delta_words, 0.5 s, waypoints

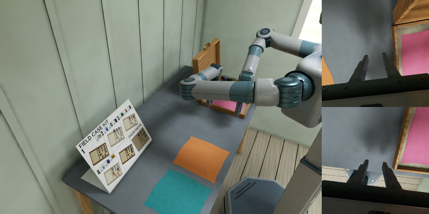R 495 945 1176, 1 100 0, 52 -1 85, 45. L 330 944 1278, -1 100 1, 52 0 85, 45. Base. Camera 1045, 0 61 80, 100 0 0

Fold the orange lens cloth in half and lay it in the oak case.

R left 36 down 3 near 83 cw 1 open 4 L left 35 down 3 near 81 cw 1 open 4 B500500500
